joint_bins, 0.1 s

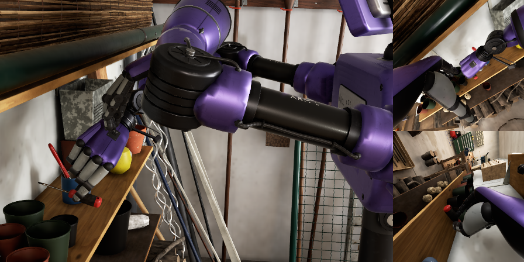R joints 101 39 -111 94 -69 24 114, 884 -128 104, 57 10 -81, -11 99 5, 5, tips 23 63 216, 29 110 218, 11 79 110, -18 75 98, -39 74 89. L joints 104 10 -75 103 68 -105 87, 660 -65 349, 0 0 -100, -100 0 0, 168, tips 26 18 216, 37 -182 218, 7 -183 219, -22 -184 213, -49 -181 180. Torso joints 619. Camera 446 1186 657, 6 -97 -25, -100 -7 3

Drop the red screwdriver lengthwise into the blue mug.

131 133 124 135 117 117 129 0 128 128 128 128 128 128 128 128 128 128 128 128 128 128 128 128 128 128 128 128 128 128 255 128 128 128 128 128 128 128 128 128 128 128 128 128 128 128 128
